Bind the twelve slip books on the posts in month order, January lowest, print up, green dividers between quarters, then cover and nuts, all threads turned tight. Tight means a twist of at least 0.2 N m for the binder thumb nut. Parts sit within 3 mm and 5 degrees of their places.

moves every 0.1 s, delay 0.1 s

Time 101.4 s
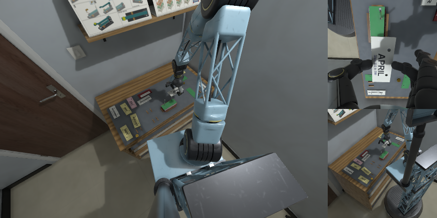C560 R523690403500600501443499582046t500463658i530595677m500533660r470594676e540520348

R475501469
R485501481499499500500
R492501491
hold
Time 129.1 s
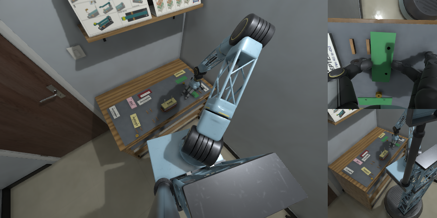C560 R577723433500600501417500445046t500463660i530613666m500532660r470613666e591557371

R469446480499522500500i500492505r500492505
R457449473499529500500i500492505r500492505
R450456468499534500500i500492504r500492505
R449470466499535500500
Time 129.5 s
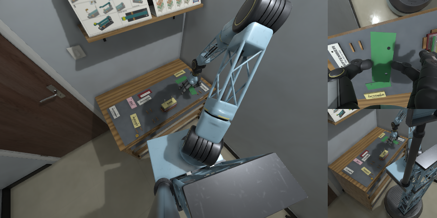C560 R565701426500600501404501472046t500463660i530603672m500532660r470604672e578537360

R449484466499535501500
R451495468499534501500i500496502r500499500
R454499470499532500500
R456500471499531500500
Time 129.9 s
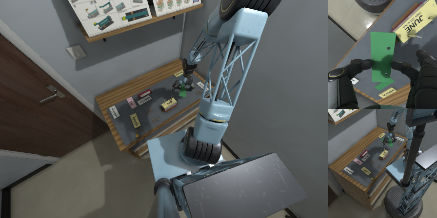C560 R544692411500600501403500524046t500463660i530597675m500532660r470598676e557524352

R458500472499529500500i500499500r500498501
R459500473499528500500
R462500475499526501500
R466500478500523501500
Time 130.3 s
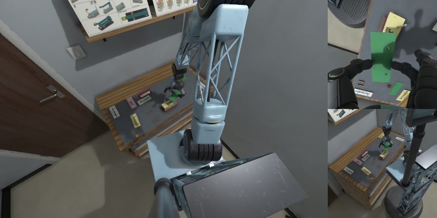C560 R525692399500600500423500563046t500463660i530594676m500532660r470597676e539520348

R477500484500516500500
R487500492500508500500
R495500498499503500500
hold
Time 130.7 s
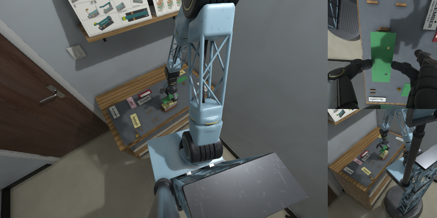C560 R515692392500600501441500581046t500463660i530594676m500532660r470596676e530519345

hold
hold
hold
hold
R500500500501500500500
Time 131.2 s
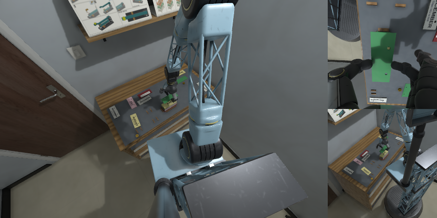C560 R515692392500600500441500581046t500463660i530594676m500532660r470596676e529519345

hold
hold
R500501500
R499502500
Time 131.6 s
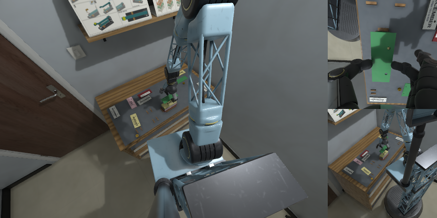C560 R515692392500600500441500581046t500463660i530594676m500532660r470596676e529519345

R499504500
R500505500
R500507500
R500507500
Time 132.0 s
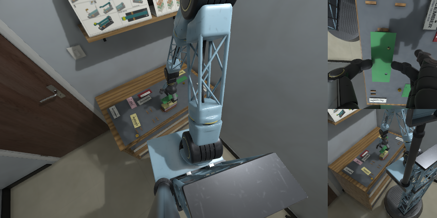C560 R514694392500600500441500581046t500463660i530594676m500532660r470596676e529520346

R500508500t500505498m500495499r500499500
R500509500
R500517500
R500526500
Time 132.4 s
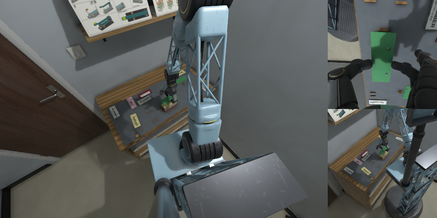C560 R514697392500600500441500581046t500463659i530594676m500533661r470595676e528522349

R500531500
R500530500
R500521500
R500512500t500503499m500495499
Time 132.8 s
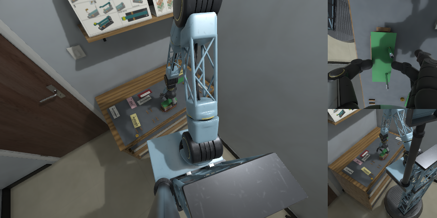C560 R514711392500600500441500581046t500463659i530594676m500533661r470595676e524532360

Rt500501500m500498500
Rt500500501m500501500
R500499499t500499500
R501498499t500499501m500502500
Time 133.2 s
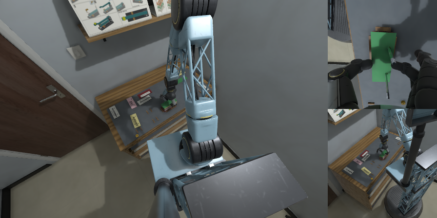C560 R514713392500600500441500581046t500463659i530594676m500533661r470595676e524533361

Rt500498503i500510495m500505503r500510495
Rt500499502i500517491m500504503r500519490
Rt500499501i500517491r500523486
Rt500500499i500516489
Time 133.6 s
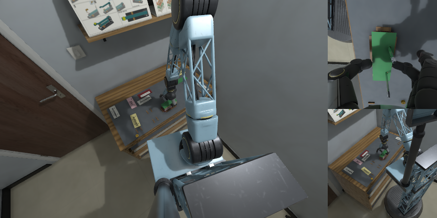C560 R514712392500600500441500581052t500461662i530603672m500537663r470604672e524532361

R500499500t500499500i500514489r500509493
R499495500i500511491r500507494
R497488500500499500500t500499501r500505495
R490474501500495500500r500504496
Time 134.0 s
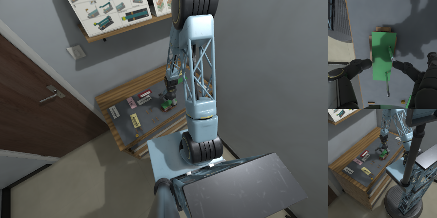C560 R514711392500600500441500581053t500461662i530621660m500537664r470621661e524532360

R480460502500491500500i500502499
R464455502500484500500
R449459503500477500500
R440473504499472500500
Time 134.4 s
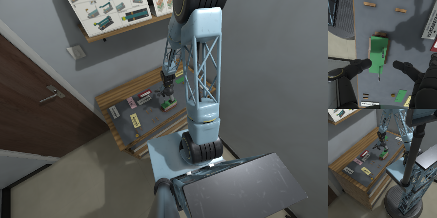C560 R506697393500600501431499572054t500460663i530625657m500537664r470624657e524522349

R436486505499471500500
R436497505499471500500
R435503504500470500500
R436511503500470501500
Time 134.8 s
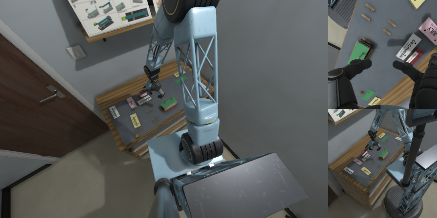C560 R476689395501600500405501532054t500460663i530625657m500537664r470624657e514524347

R436518504500470501500
R436524505500471501500
R436528504500471501500
R437531503501471501500
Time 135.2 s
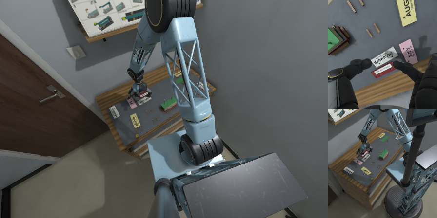C560 R448697396501600500401501488054t500460663i530625657m500537664r470624657e501537357

R441531504501472501500
R450527503500477501500
R463521502500483501500
R479513502501490501500
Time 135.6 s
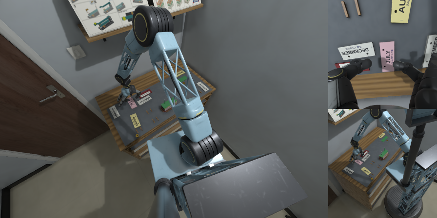C560 R427708397501600499411501455054t500460663i530625657m500537664r470624657e492550364

R491506501501496501500
hold
hold
hold
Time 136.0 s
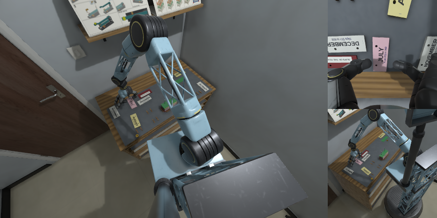C560 R421712398501600500415500447054t500460663i530625657m500537664r470624657e488555366

hold
hold
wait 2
R500499500500502500500
R500499500500505500500
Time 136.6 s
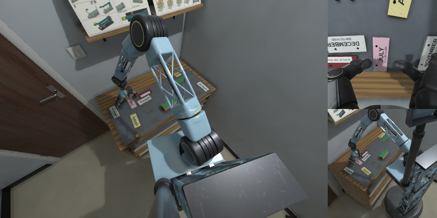C560 R421712398500600500415500447054t500460663i530625657m500537664r470624657e488554365

R500499501500514500500
R500499502500524500500
R500499502500535500500
R500500503500542500500
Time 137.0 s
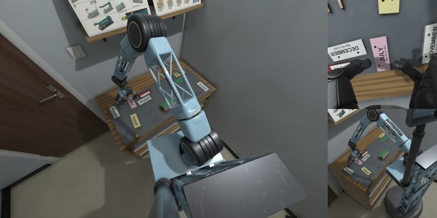C560 R421711398500600500404500471054t500460663i530625657m500537664r470624657e486553363

R501500503500544500500
R501500503500545500500
R501500503500546500500
R500500503501545500500
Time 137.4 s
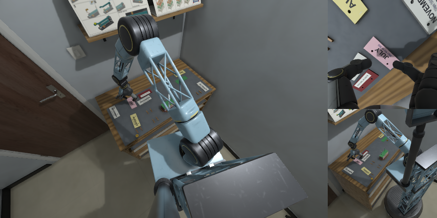C560 R421711400500600500411500545054t500460663i530625657m500537664r470624657e478552356

R500500503501545500500
R500499503500545500500
R501499503500546500500
R501500503500546500500
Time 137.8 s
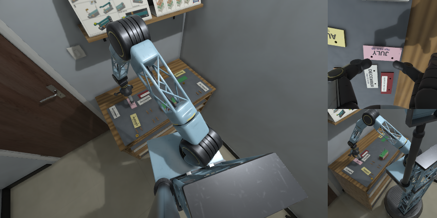C560 R421711401500600500460500591054t500460663i530625657m500537664r470624657e470551349

R500500503500545500500
R500500503500545500500
R500500503500545500500
R500500503500545500500
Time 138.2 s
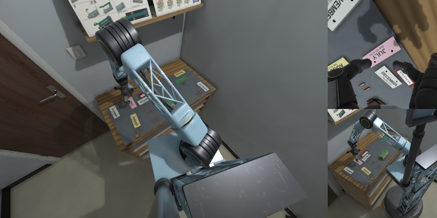C560 R421711402499600500518500598054t500460663i530625657m500537664r470624657e465552345

R500500503500544499500
R501500503500541499500
R500499502501534500500
R501499502501525500500
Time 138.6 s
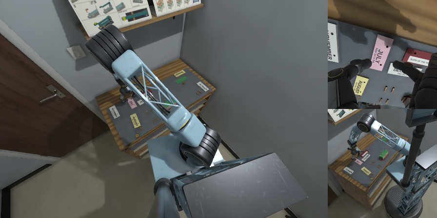C560 R421711403500600500573500568054t500460663i530625657m500537664r470624657e458555338

R500500501500514500500
R500501500500506500500
hold
hold
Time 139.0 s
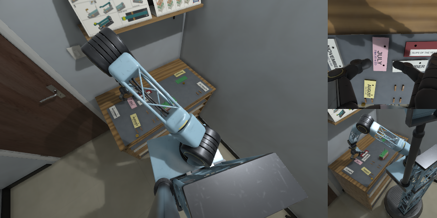C560 R421712404500600500585500553054t500460663i530625657m500537664r470624657e456555336

hold
hold
hold
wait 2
R501512496
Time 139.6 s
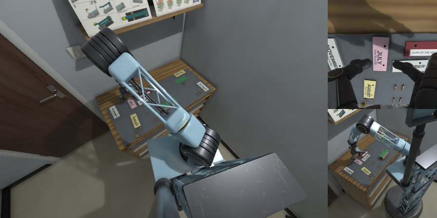C560 R421711404500600500585500553054t500460663i530625657m500537664r470624657e456555336

R501525491
R500533490
R500531493
R501521497
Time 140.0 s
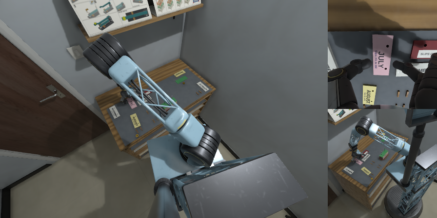C560 R421722400500600500585500553054t500460663i530625657m500537664r470624657e453560337

R500510499t500502497m500498498
R500504500t500505495m500495496
R500504500
Rm500496498
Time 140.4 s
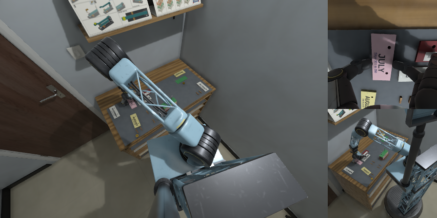C560 R421727400500600500585500553047t500463660i530625657m500534661r470624657e452564339

Rt500500501m500501500
Rt500499504i500498501m500498500r500498502
Rt500500503i500495505m500496499r500494505
R501500500t500501502i500493506r500493506
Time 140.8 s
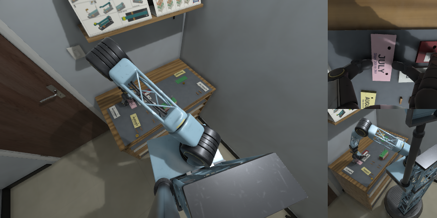C560 R421727400500600500585500553047t500463660i530623658m500534660r470624658e452564339

R501496500t500503497i500492506m500495498r500492506
R501490500i500492506r500492506
R502476499500499500500t500504496i500492506m500495498r500492506
R506462499500496500500i500492505m500494498r500492505
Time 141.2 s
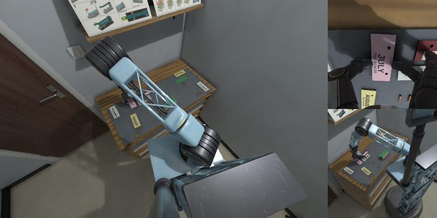C560 R422724400500600500585500553046t500463659i530614665m500533660r470615665e452563339

R517452499500491500500t500504498i500492505r500492505
R531449498500485500500i500492505r500492505
R544449497500479500500i500492505r500492505
R553452495499474499500i500492504r500492505
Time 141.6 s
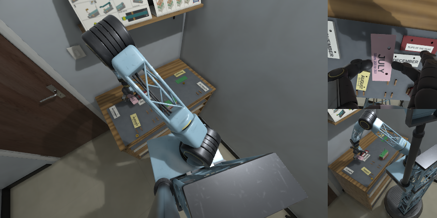C560 R431704399499600501574500567046t500463658i530605671m500533660r470606671e462547335

R558462494499471499500r500491504
R561473495499470499500
R563485495499469499500i500496502r500495502
R562494495499469499500
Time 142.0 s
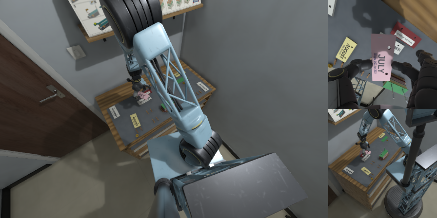C560 R455689397499600501540499592046t500463658i530598675m500533660r470596675e483529334

R560500494499470499500
R559502495499471499500
R557502495500472499500
R555502495500474500500
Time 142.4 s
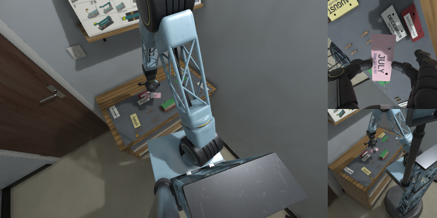C560 R481689395500600501495499600046t500463658i530595677m500533660r470594676e502522339

R553502495499474500500
R552502496499475499500
R548502496499477499500
R540502496500481500500
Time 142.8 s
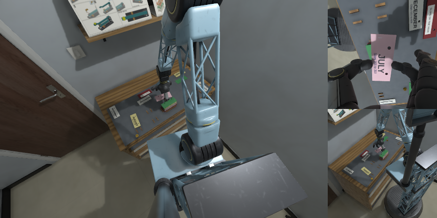C560 R504690393500600500458500591046t500463658i530594677m500533660r470594676e519519342

R530501497500485500500
R517501498500492499500
R506500500500497499500
hold
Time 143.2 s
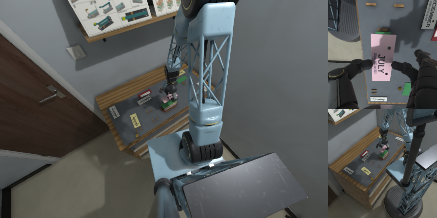C560 R514691392500600500442500582046t500463658i530594677m500533660r470594676e529518343

hold
hold
hold
hold
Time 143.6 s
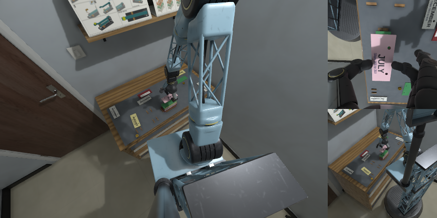C560 R515691392500600500442500582046t500463658i530594677m500533660r470594676e529518343

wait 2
R500501500
R500503500500499500500
R500505500
R500506500
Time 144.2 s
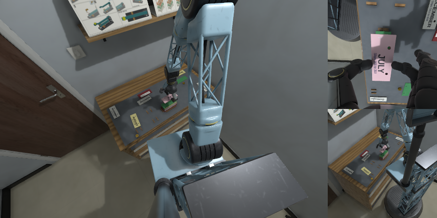C560 R515692392500600500442500581046t500463658i530594677m500533660r470594676e529518344

R500507500
R500507500
R500507500
R500509500
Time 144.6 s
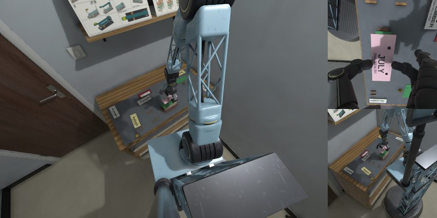C560 R515695392500600500441500581046t500463658i530594677m500533660r470594676e528520346

R500517500
R500525500
R501530500
R501528500
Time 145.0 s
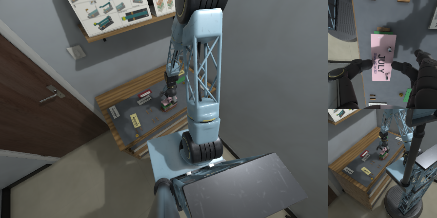C560 R515705392500600500441500581046t500463658i530594677m500533660r470594676e526527355

R500520499
R500511499t500503499m500495499
Rt500501500m500498500
Rt500500501m500501500
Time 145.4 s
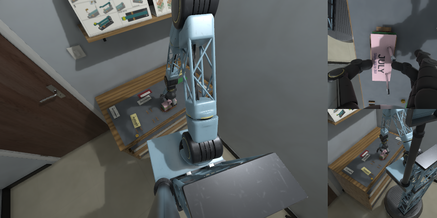C560 R515711392500600500441500581046t500463658i530594677m500533661r470594676e524531360

R500498501t500499501
Rt500499502m500502500
R500499500t500497504i500504498m500503503r500504498
Ri500511494m500504504r500511494
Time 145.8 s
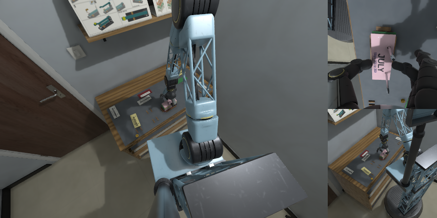C560 R515710392500600500441500581050t500462661i530595676m500535661r470595676e524531359

Rt500499501i500517491r500520489
Ri500516490r500520488
R500499500i500516489r500514491
R500495500i500513490r500511492
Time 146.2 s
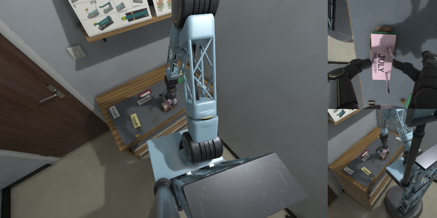C560 R515710392500600500441500581054t500461662i530611667m500538664r470615665e524531359

R499489499500501500500i500510492r500508494
R493476496500505500500t500499500i500506495
R485465492500510500500r500502498
R474464487500516500500
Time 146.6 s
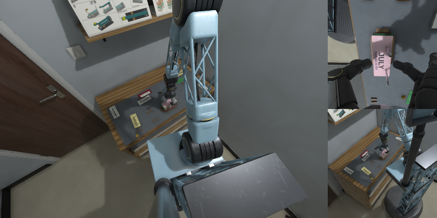C560 R512703391500600500446500584054t500461662i530623658m500538664r470624658e524527354

R466471482500521500500
R461481480500524500500r500503497
R460490480500525500500
R461497480499524500500
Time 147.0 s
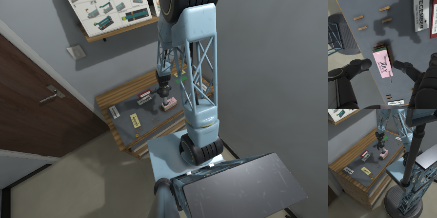C560 R498692383500600501475499597055t500460662i530624657m500538664r470622659e515518339

R461500481499524500500
R461501480500525500500t500501500
R461502479500525500500
R459507479500525501500
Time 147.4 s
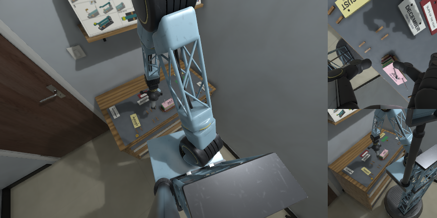C560 R481692375500600500512500599055t500460662i530624657m500538664r470622659e501518331

R457511479500526501500
R455515477500528500500
R453519475500530500500
R451523474501531500500
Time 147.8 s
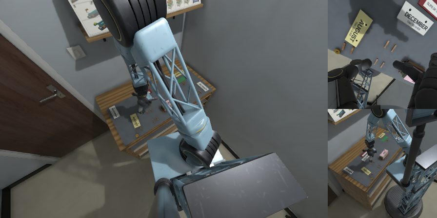C560 R460698364500600500556500583054t500461662i530624657m500538664r470622659e480524321

R450525475501532501500
R453524476500530501500
R462521481500524501500
R474516486500516501500
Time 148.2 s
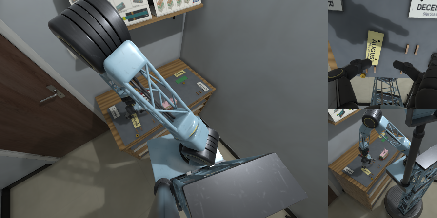C560 R441709354500600500585500552054t500461662i530624657m500538664r470622659e462534311

R487508493500509501500
R495503498
hold
hold
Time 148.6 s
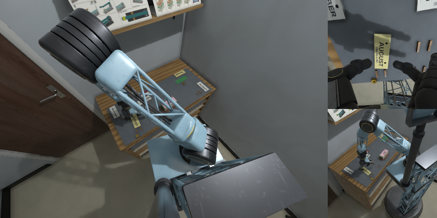C560 R437711352500600500589500545054t500461662i530624657m500538664r470622659e458536310

R501499500500500500500
R501499500
hold
hold
hold
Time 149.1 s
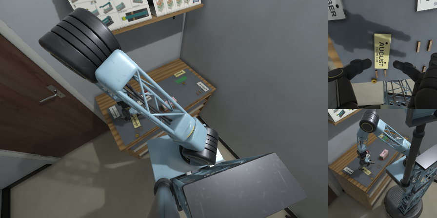C560 R437711352500600500589500545054t500461662i530624657m500538664r470622659e459536310

R500503500
R500507499
R500516498
R500524498
R500529499
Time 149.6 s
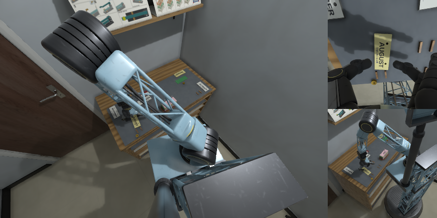C560 R437714351500600500589500545054t500461662i530624657m500538664r470622659e457539312

R500527500
R501519500
R500510500t500502497m500498497r500503498
R501505500t500505496m500494496
